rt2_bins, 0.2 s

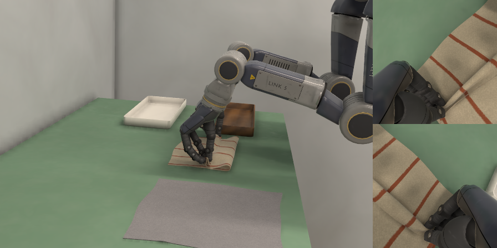R 436 -108 806, -26 2 -97, 96 13 -25, 0, tips 15 38 126, 21 51 126, 3 48 126, -13 47 121, -27 49 109. L 445 91 805, -26 1 -96, -94 22 26, 0, tips 14 -37 126, 21 -49 125, 4 -49 126, -13 -47 121, -28 -49 110. Base. Camera 363 1134 1176, 12 -96 -27, -99 -14 5

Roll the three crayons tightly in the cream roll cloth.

0 126 128 124 128 114 128 255 128 128 128 128 128 128 128 128 128 128 128 128 128 128 128 126 128 123 128 114 128 255 128 128 128 128 128 128 128 128 128 128 128 128 128 128 128 128 128 128
